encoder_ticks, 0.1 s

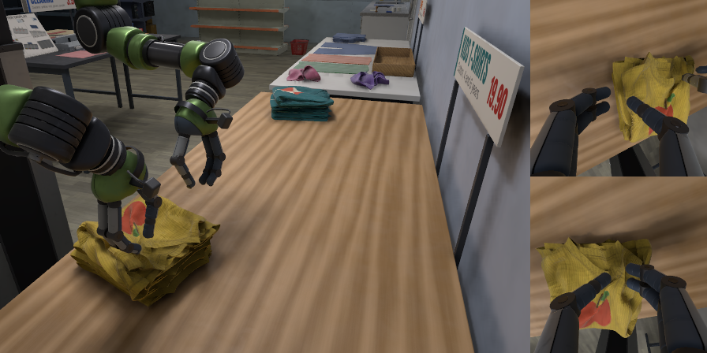R joints -9 6 80 45 -79 90, 508 -69 123, 6 9 -99, 2 -100 -8, 20, tips 0 -19 146, 12 18 147, -12 18 147. L joints 1 1 88 54 -89 75, 493 103 152, 17 -24 -96, -18 -96 21, 22, tips 0 20 145, 12 -19 146, -12 -19 146. Torso joints 828. Base. Camera 965 -415 504, -47 76 -45, 85 53 0
1951,2122,2954,2559,1145,3070,20,0,-19,146,12,18,147,-12,18,147,2055,2059,3048,2657,1036,2898,22,0,20,145,12,-19,146,-12,-19,146,828,0,0,2048

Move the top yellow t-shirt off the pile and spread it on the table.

1956,2107,2993,2559,1126,3065,20,0,-20,146,12,19,147,-12,18,147,2055,2059,3048,2657,1036,2897,22,0,20,145,12,-19,146,-12,-19,146,828,0,0,2048
